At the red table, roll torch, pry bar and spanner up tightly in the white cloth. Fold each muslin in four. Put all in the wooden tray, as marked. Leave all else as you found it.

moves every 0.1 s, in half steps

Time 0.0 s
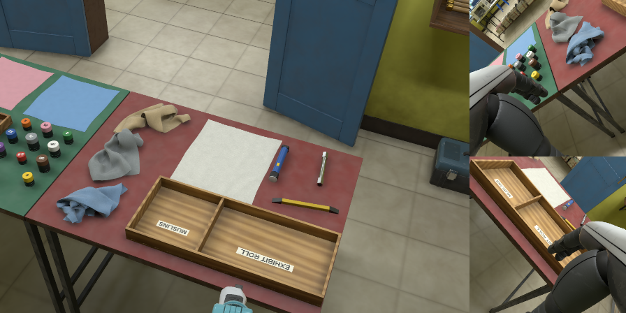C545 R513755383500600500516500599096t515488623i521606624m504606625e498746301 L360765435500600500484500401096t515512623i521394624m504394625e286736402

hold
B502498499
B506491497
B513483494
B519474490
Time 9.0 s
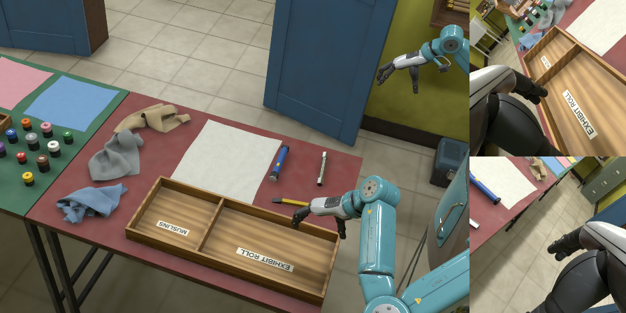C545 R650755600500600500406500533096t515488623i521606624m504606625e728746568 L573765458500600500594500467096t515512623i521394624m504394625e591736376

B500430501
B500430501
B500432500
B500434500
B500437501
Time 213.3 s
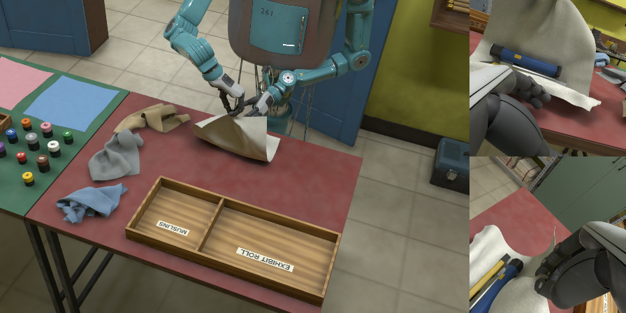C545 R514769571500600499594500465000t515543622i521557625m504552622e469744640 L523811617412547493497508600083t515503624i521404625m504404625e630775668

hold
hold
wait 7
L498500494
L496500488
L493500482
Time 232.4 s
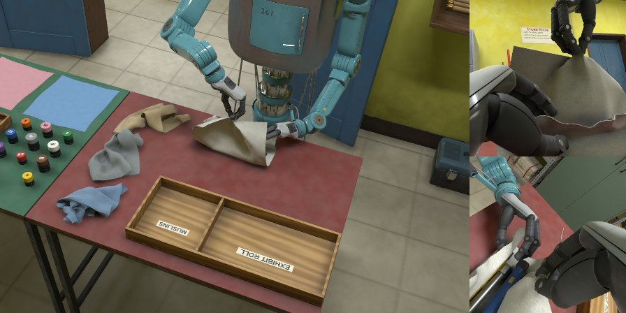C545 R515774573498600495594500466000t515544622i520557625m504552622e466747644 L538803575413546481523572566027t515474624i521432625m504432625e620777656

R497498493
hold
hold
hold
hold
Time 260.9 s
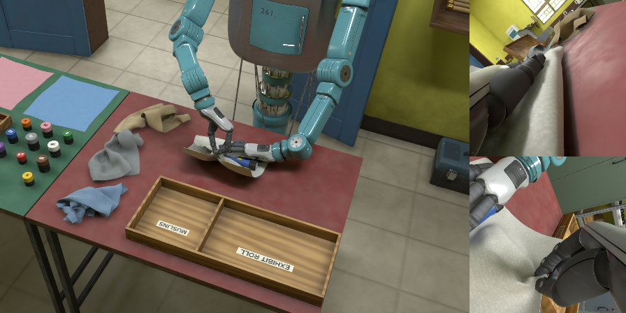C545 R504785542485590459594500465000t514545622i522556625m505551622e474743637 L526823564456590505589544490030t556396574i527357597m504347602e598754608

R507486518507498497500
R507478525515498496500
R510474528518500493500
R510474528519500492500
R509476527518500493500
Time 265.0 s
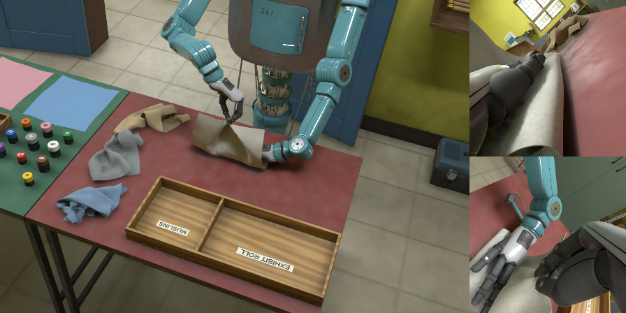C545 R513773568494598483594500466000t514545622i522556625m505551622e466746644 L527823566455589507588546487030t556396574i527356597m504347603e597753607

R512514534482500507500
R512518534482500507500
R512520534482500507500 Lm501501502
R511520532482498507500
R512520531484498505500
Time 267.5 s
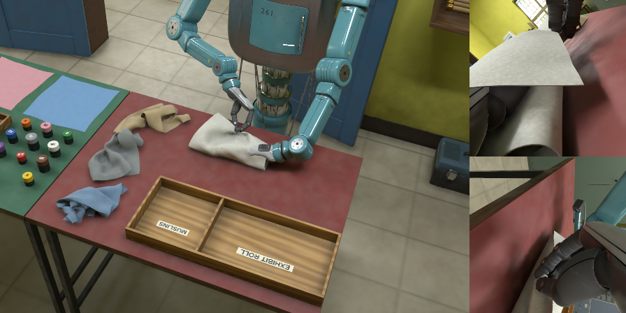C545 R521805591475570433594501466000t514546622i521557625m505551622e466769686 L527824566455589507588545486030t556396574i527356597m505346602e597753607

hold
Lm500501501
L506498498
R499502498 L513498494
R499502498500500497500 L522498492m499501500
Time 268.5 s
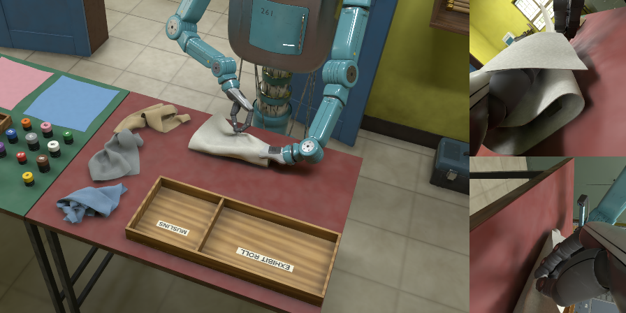C545 R521806590476571434594499466000t514546622i521557625m505551622e466768686 L536823562456589507588545485029t556396574i527356597m504348603e603753606

R501504502 L534494485501500502500m500499499
R501504502 L534496485m500499499
R501502502 L533496486
R501504504 L536496487
L536496487
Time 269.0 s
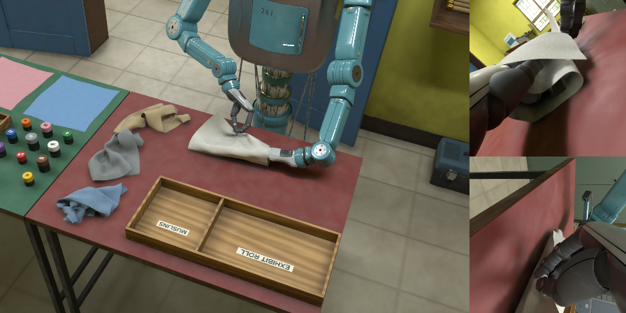C545 R521807591476571434594500466000t514546622i521557625m505551622e466769686 L545822559455589507588545485030t556396574i527356597m505347602e607752604

R501502504 L536496487m499499499
R501502504 L534498488
R501504504 L534496488
L528496490
R501504502 L518498493
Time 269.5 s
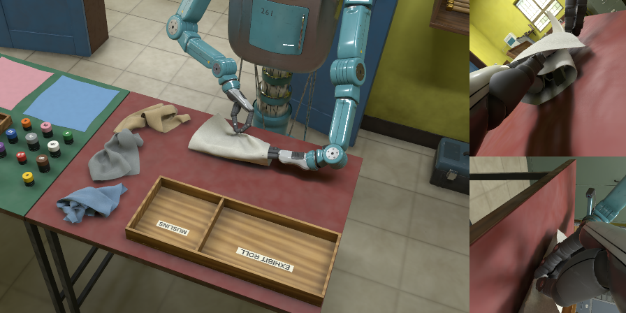C545 R521808592476571434594499466000t514546622i521557625m505551622e467769687 L554821556455589507588545485030t556396574i527356596m505347602e607748601

R501502502 L507498497
Lm498499499
Li499501501
hold
hold
hold
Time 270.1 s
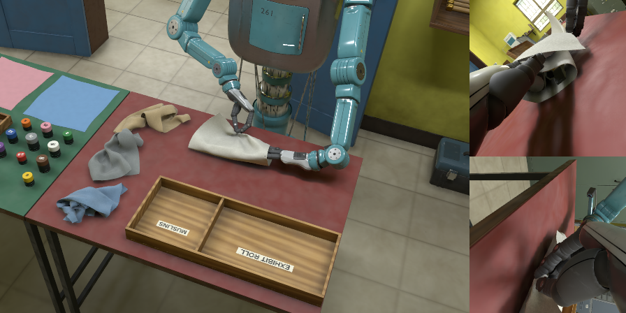C545 R521808592476571434594499466000t514546622i521557625m505551622e467769687 L555821556455589507588545485030t556396574i527357597m505347602e607747600

L510504497500492500500m498499498e546534522
R500502503 L518500503503486500500e590562548
L527496514504480502500i500501501e607564563
R500502503501500502500 L530494515501474502500m498498498e596550564
R500504503 L533496515500472503500e582534560
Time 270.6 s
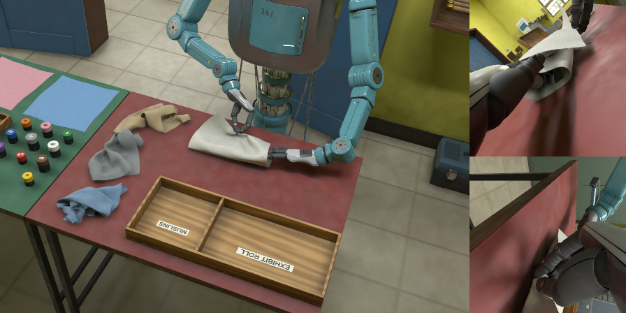C545 R521808592476571434594500466000t514546622i521557625m505551622e467769688 L561821557456590501590544500030t556396574i527357597m504346601e626759611

L534496514500472503500i500499500
R503504503 L536496512501474502500
L534496514501476502500
R501504502 L533494515500476503500i500500499
L531490513500476503500i500499498m499500500
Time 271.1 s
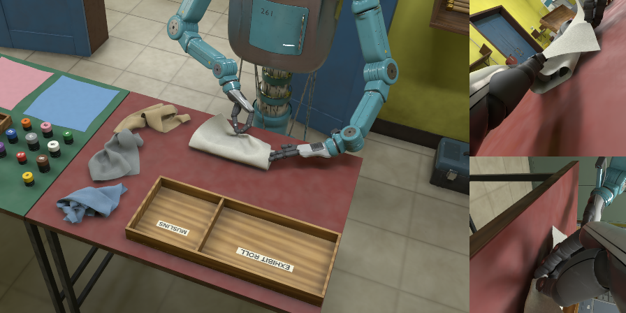C545 R522810593476571434594500466000t514546622i521556625m505551622e467769688 L570819560456589490587545520030t556396574i527357598m503345601e643763624

R503502503 L530490515500478500500m501501501
L526488513500478500500i500499498
R500502503 L523490512500482500500
L519492511500488500500m501500500
L509494505
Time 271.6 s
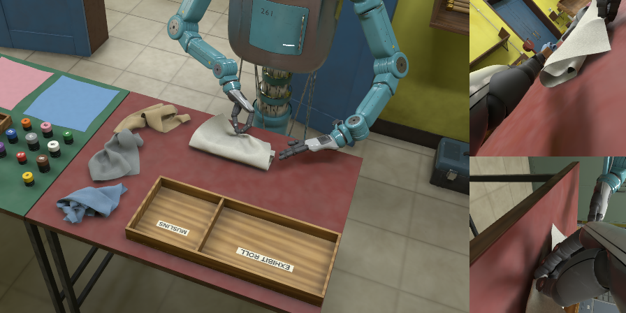C545 R522810593476571434594500466000t514546622i521556625m505551622e467769689 L576816563458589484583545534029t556396574i526359600m504346602e653762633

L503498500
hold
hold
hold
R500496500 L507502505502506499500
R502494499 L513502507503514497500
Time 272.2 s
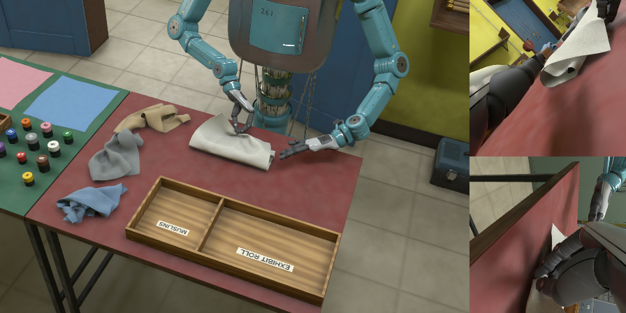C545 R522810593476571434594500466000t514546622i521556625m505551622e467769689 L576816563458589485583545532029t556396574i526359600m504346602e653762633

R502492499 L522502508505522496500
R502490499 L525504508506528495500
R500488500 L525506508508530494500
R499488498 L522508511508530494500
R499490498497500500500 L518510509508532494500
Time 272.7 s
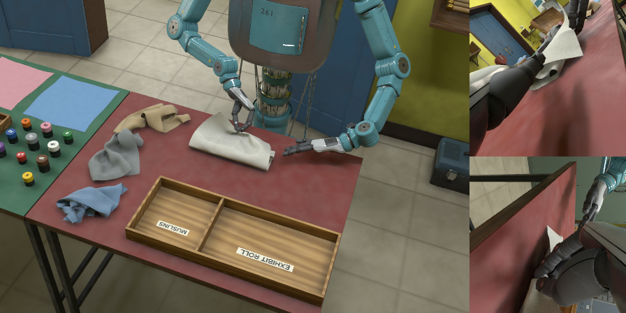C545 R522807593476571434594500466000t514546622i521556625m505551622e467769688 L582818566460592499591540513029t556396574i526359600m504346602e652759626

R500490500 L510514510507532497500
R500490500500500500500 L503518507507532497500
R500490500 L499520506506532498500
R500490497 L498520504506532498500
R500490497 L497520505506532498500
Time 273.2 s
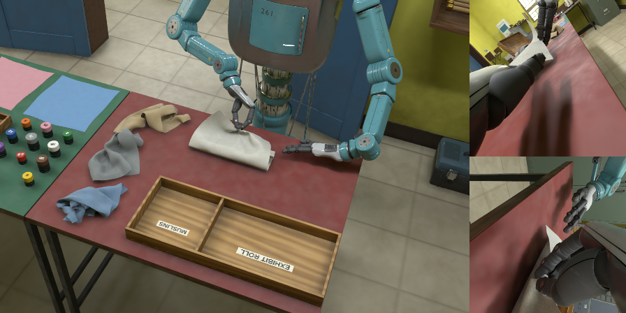C545 R522804593476571433594500466000t514546622i521556625m505551622e466769688 L584822569464592516592538488029t556396574i526359600m504346602e641757615

R500492500 L498518504506526498500
R500494500 L498514504505518496500
R500496500 L500508503503510497500
L500502500
hold
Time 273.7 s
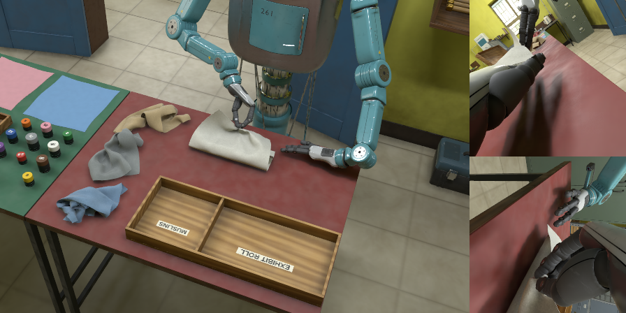C545 R522803593476571433594500466000t514546622i521556625m505551622e466769687 L583825570468592524590537476029t556396574i526359600m504346602e631755608

hold
hold
R500498500498500494500 L497502500
R497496500496500488500 L496502498497500500500
R496496501492500481500 L493502498496500501500
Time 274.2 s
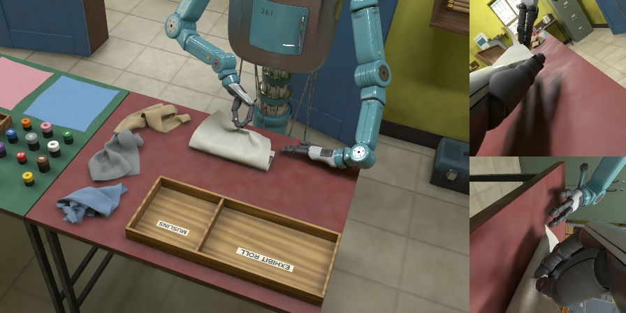C545 R522802593480570432594494466000t514546622i521556625m505551622e465768688 L583826570468592523590537475029t556396574i526359600m504346602e630755608

R496496501490500475500 L492502499496500501500
R496496501490500472500 L490502500496500501500
R496494501490500472500 L490502500496500501500
R497496500490500472500 L490502500
R497498500491500473500 L490502500
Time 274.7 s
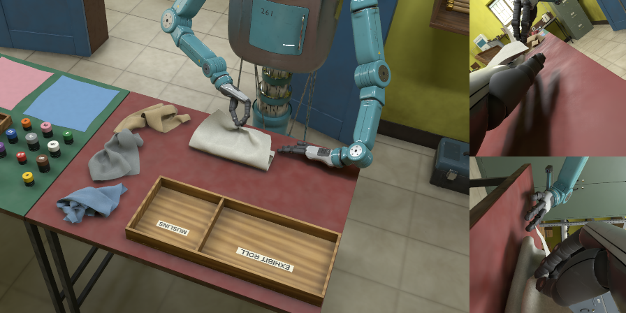C545 R522801592497567426589468467000t514546622i521556625m505551622e461766693 L580826570468593520589537474029t556396574i526359600m504346602e631756609

R498498501492500478500 L490502500498500501500
R498498501493500485500 L493502501
R498498501495500491500
hold
hold
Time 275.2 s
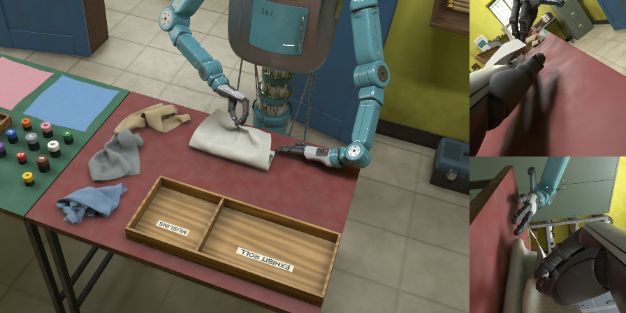C545 R521800593504564423585457469000t514546622i521556625m505551622e459765694 L579827570467593519589537474029t556396574i526359600m504346602e630756609

hold
L487498506
L470498511
R502500499 L454500516
L444502520
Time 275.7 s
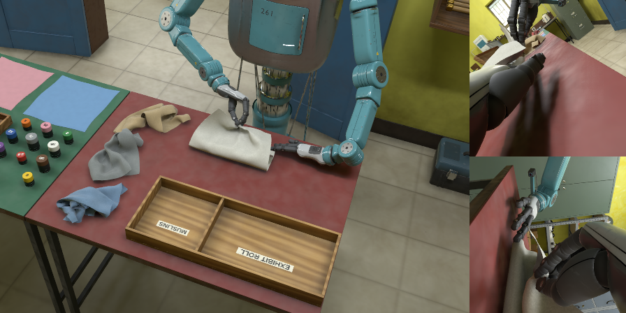C545 R522800592504564423585457469000t514546622i521556625m505551622e459765694 L572826572468593520589537474029t556396574i526359600m504346602e630758611

L439500521e490508510
R500500500501500502500 L441498519
L444500520498500501500
L445500518
L447500517
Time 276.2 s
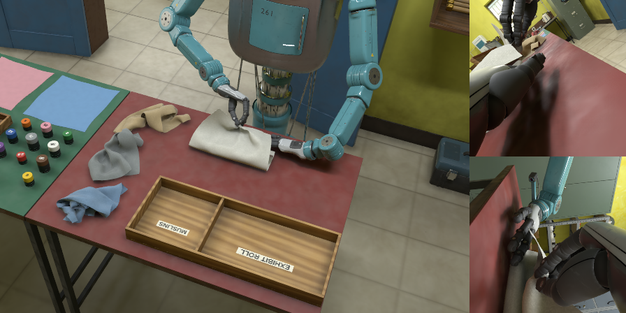C545 R522800592503564423585458468000t514546622i521556625m505551622e459765694 L557826577467593519589537474029t556396574i526359600m504346602e626760613

L447500517
L453500515
R501502502 L459500513
R501504502 L471500505
R501508502 L482500499
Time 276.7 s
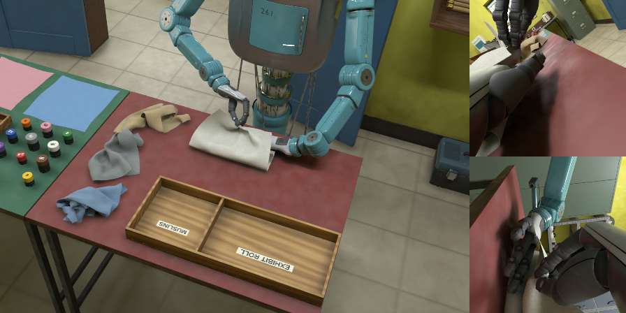C545 R522801593503564424585458468000t514546622i521556625m505551622e459765694 L546826580467593519589537474029t556396574i526359600m504346602e619762614

R500508503 L488500494
R501508504 L488500494
R501510504 L491500492
R503510503 L495500491
R501508502 L497500493
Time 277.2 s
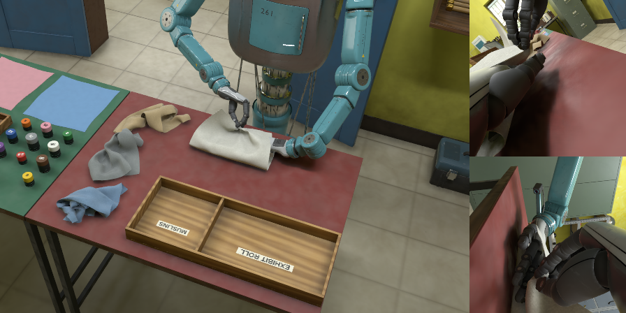C545 R522803593503564423585458469000t514546622i521556625m505551622e460766695 L544826578467593519589537474029t556396574i526358600m505346602e616760612

R500506503 L498500494
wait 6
Lm499501501
hold
hold
hold
R501500502t504515493i499485494m500498500 L499500498
R503500503t504517492i498484493
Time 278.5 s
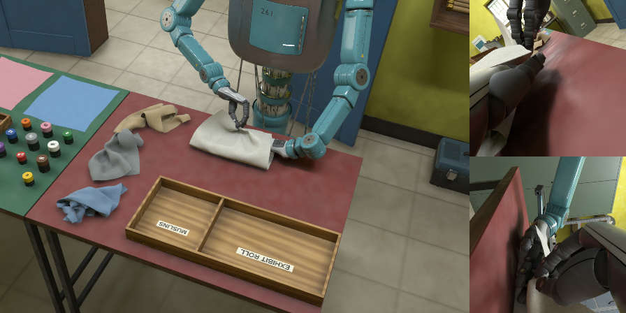C545 R522804594503564424585458468000t514546622i522556625m505551622e460766695 L544826578467593519589537474029t556396574i526358599m504347602e615760611

R504500505i498484493m500497499 L497502497501498502500
R504502505499500498500t504518492i498484493 L497504497503498503500m500499499
R504502505i499483493 L497502497
R504502505i499483493 L497502497501500502500
R505500506 L497502497501500502500
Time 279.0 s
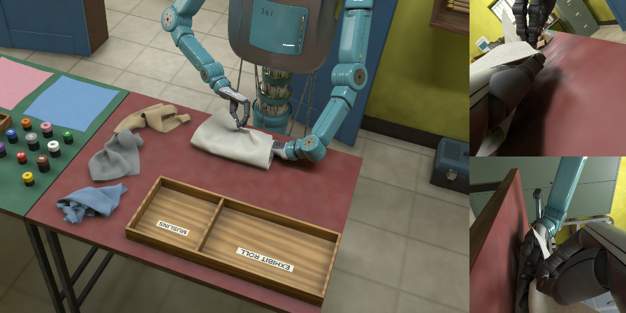C545 R523804595504564423585458469000t514546622i520556625m505551623e461766696 L543827577465592520589539475029t556396574i526358599m505346602e612759611

R505500506 L496502495m499500500
R505500506t504518491 L498502494
R504502505m500497499 L498500494
R503502503 L499500496501500502500
R503500503
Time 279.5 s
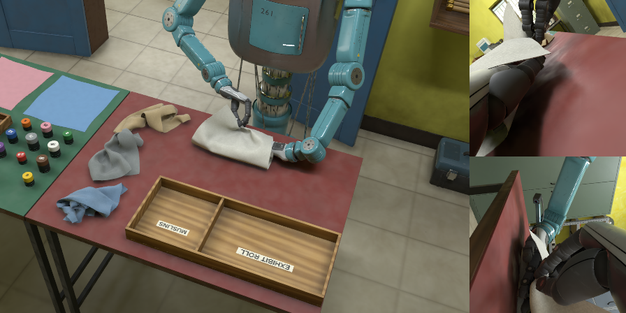C545 R524805596504564423585458469000t514546622i521556625m505550623e462767697 L543827576464591520588540475029t556396574i526358599m505347602e609758609

Ri499482492 L499500498
Lm498500500
L499500498
Rt504518492i495486494
Ri494488494m500496498
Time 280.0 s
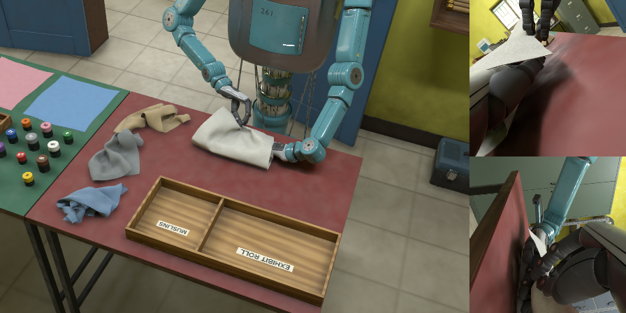C545 R524804596504564423585457469000t514548621i525552624m504551623e462767698 L542827576464591520588540475029t556396574i526358599m505347602e608757609

Lm497500500
Ri496486494
Ri497485493
hold
Rm501494498
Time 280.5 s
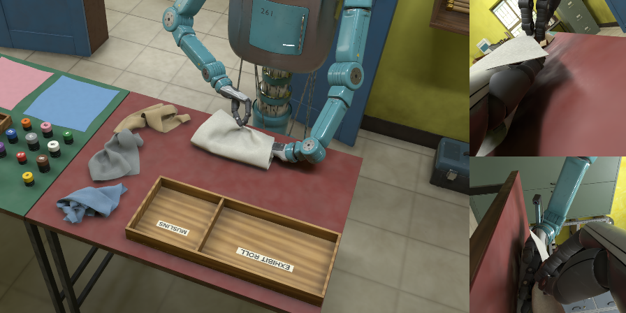C545 R524804596504564423585457469000t511548621i520554625m504553624e462767698 L542827576464591520588540475029t556396574i526358599m505347602e608757609

Rt506517492i500484493
Rm501493497 Li500498497
Lm497500500
hold
Rt504517492i494489495
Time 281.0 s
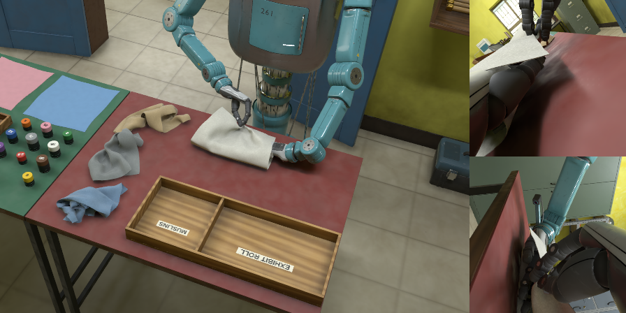C545 R524804596504564423585457469000t514549621i526549624m504552624e462767698 L542827576464591520588540475029t556396574i526359600m505347602e608757609

Rm500493497 Li501498497
Lm497500499
Ri496487494
hold
Rt506517492i495487494
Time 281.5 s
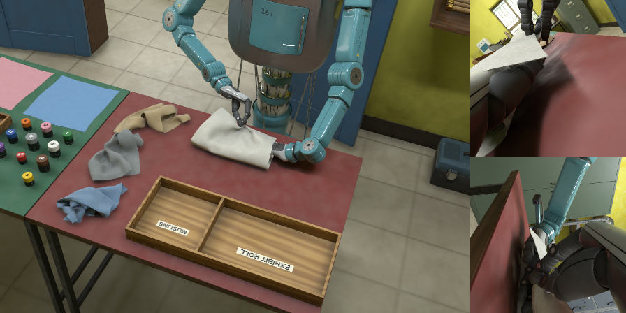C545 R524804596504564423585457469000t515554620i524543621m503551624e462767698 L542827576464591520588540475028t556396574i527359600m504347601e608757609

Ri494492496m502492496
Rt503511494i497494497
Ri500493496
Lm499500501
Ri498494497
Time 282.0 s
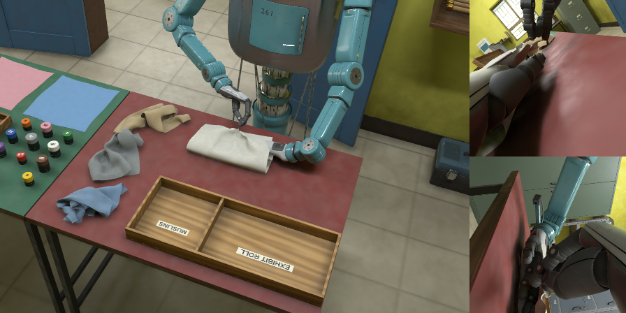C545 R524804596504564423585457469000t516556619i523543621m505551624e462767698 L542827576464591520588540475029t556396574i527359600m503346601e608757609

Ri496496498
Ri497494498
Rt503503499i500497500m500496498 Lm500501501
Rt501496502i501502503m500498500
Rt500489504i501506503m500501501
Ri501505502
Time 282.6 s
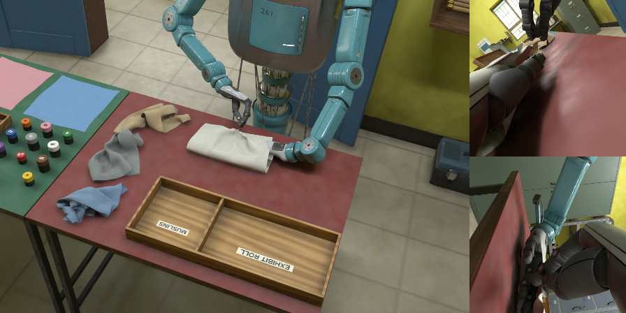C545 R524804596504564423585457469000t514555619i522547624m503551625e462767698 L542827576464591520588540475028t556396574i527359600m504347602e608757609

Rt499491503i502503501m500501501
L502500499
R498498501t498489503i503505502m499502501 L513500494
R500494503500502497500t497486503i503507502m499504501 L527500491m500500499
R498490504503504495500t497480503i502510503m499509502 L538500487499500498500
R498488504504506492500t497484503i503509503m499506502 L547498485
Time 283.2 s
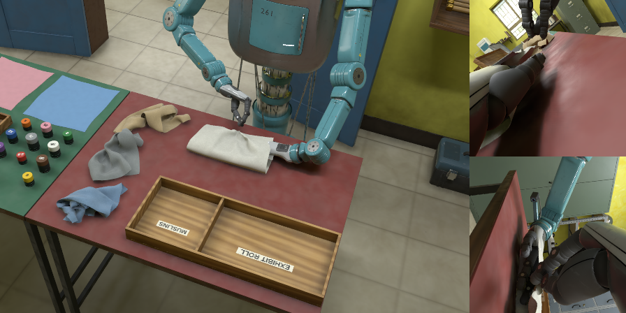C545 R524803597504564424584456467000t514552618i524549625m503551625e462767699 L547827574465591520588540475028t556396574i527359600m504347602e611757609

R497490503504508492500t496480503i502513503m499510501 L551498484
R497488503502508493500t499493501i500505501m501504500 L554500484
R498486504503506495500t501491501i499507500m501508500 L554498484499498498500m500500501
R497486503504506492500t502498502i499504500m501502500 L554498484
R496484501504510489500t502494501i499506499m501506499 L560498485500498497500
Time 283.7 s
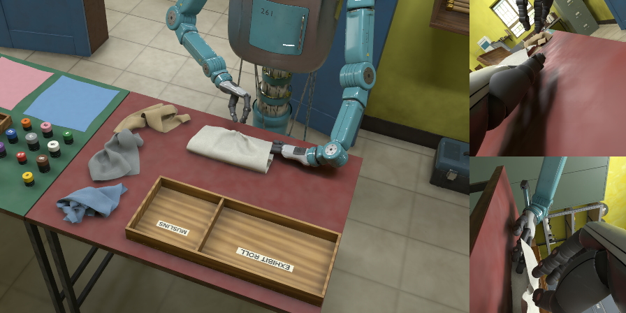C545 R523800598504567426578452461015t512531622i524558628m503563626e465768703 L561827570465592519589539475029t556396574i527359600m504346601e619757608

R494484499506514485500t502500501i499506500m501500499 L561496484500496497500
R493482498507516484500t502495501i499509499m501505500 L563496485499494498500
R492480496507518484500t501499501i499504499m500501500 L564496487499494498500e543492499
R492480496508518481500t501494501i499507499m500506500 L561492487500494497500e543490499
R492482493508516481500t501499501i499501499m500501500 L557488488499492496500
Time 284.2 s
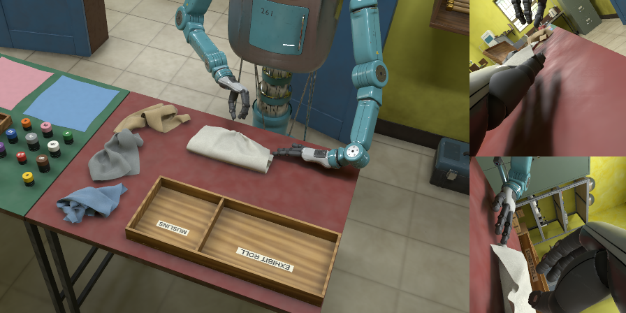C545 R521795597504571430564444447024t514527624i523566626m504567626e473771708 L578825566466593517591537479029t556396574i527359600m504347602e629755608

R490484490506516482500t501494500i499507499m500506500 L542478492497486493500
R488486489507518484500t501499500i499501499m500501500 L529468497496478488500
R490488488509518482500t501493500i499507499m500506499 L517458502494472487500
R489490486508516481500t500498501i499502500m500502500 L510452502493470488500
R487490484506516482500t500493500i500507500m500507500 L504450502493470488500
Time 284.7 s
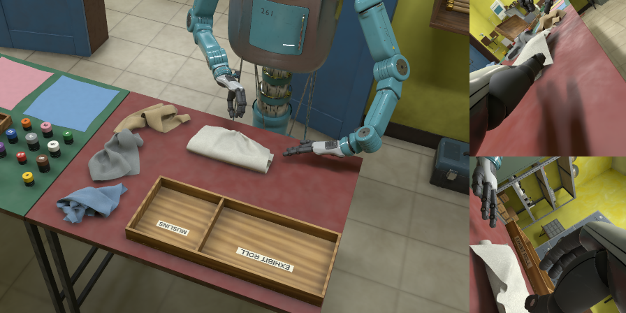C545 R518792594506575434545439434037t515521624i521573625m504573625e483774710 L586817565474596506596526497029t556396574i527359600m504347602e650754618

R487490484507518484500t500498500i500502500m500502500 L501450502493470488500
R489490486507518484500t500493500i500507500m500507500 L495454504496470488500
R489492486507516484500t500498500i500501500m500501500 L487456503498470491500
R489496486506514485500t500493500i500506500m500506500 L473460501503470497500
R490500488506512488500t500498500i500501500m500501500 L460464499510470502500
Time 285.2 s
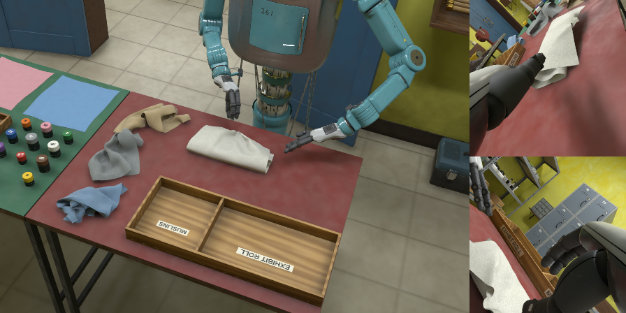C545 R515790591508578438525438425049t515515625i521579625m504578625e493776708 L583805565483598498596517523029t556396574i527359600m504347602e661749622

R492502486506512488500t500493500i500507500m500507500 L452470498514470504500
R492502486506512488500t500498500i500502500m500502500e517502489 L448472499514470504500
R490500488506512488500t500494500i500507500m500507500e511502488 L445472498512468506500
R491502489506510488500t500498500i500502500m500502500e514502489 L445470498512468506500
R493502488506510488500t500493500i500507500m500507500e516502487 L445470498512468506500
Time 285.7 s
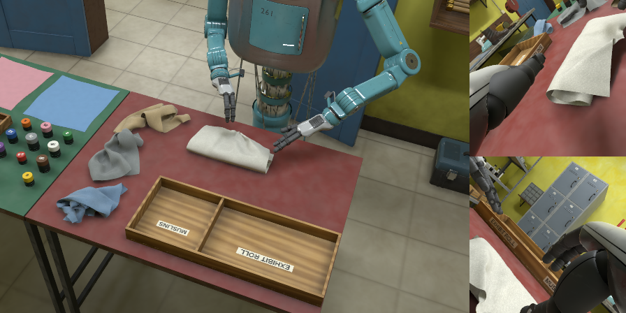C545 R513790588511580442510441420063t515508625i521586625m504586625e498776706 L570797565479598504584517551029t556396574i527359600m504347602e656752620

R492500486506512488500t500497500i500502500m500502500e516502487 L446470497512470506500
R492500486506512488500t500492500i500507500m500507500e516502487 L446472500514470504500
R490502488504512489500t500497500i500503500m500503500e516502487 L446472500514468504500
R490502488504512489500t500492500i500507500m500508500e514502486 L444474501512468506500
R492502486506512488500t500497500i500503500m500503500e513502484 L444478501511468504500
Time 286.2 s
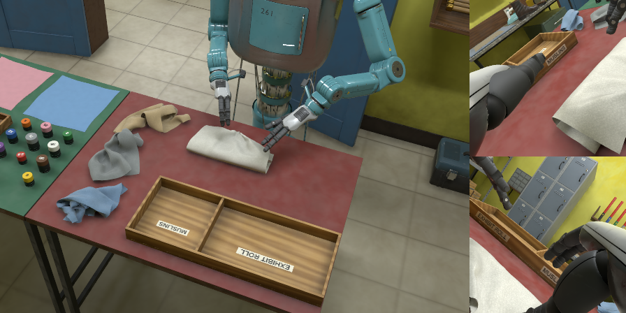C545 R511791584514582444495444417077t515501625i521593626m504593625e502777702 L555789564472596508566512575029t556396574i527359600m504347602e644758618

R492504483506512485500t501492500i500508500m500508500e511500481 L443486502513470503500
R489506483506514485500t501497500i500504500m501504500e509500480 L441494506514470504500
R488508482507516484500t500492499i500505500m501508500e509500480 L442504508512470506500
R488506482507516484500t500496500i500503500m500504500e508502478 L444510510511470504500
R492504483506514485500t500494498i500506498m500506499e508500481 L451512509510476502500
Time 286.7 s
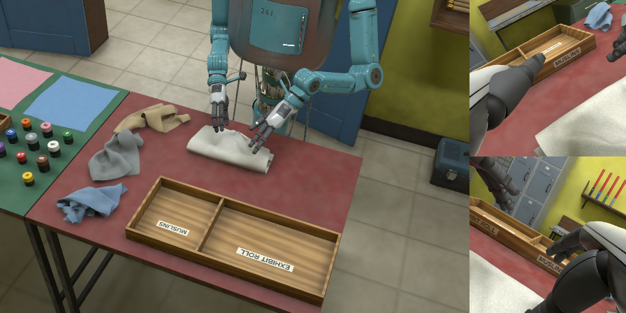C545 R508792580519582447476451416096t515491624i521602625m504602626e504777697 L540788566466593511542505591029t556396574i527359600m504347602e627765619

R493506488504510489500m500504500e504500486 L461510509507482502500
R497502493503506495500m500503500e501500492 L478506505503490500500
Rt500499500e500500497 L493504503
Ri500504499
hold
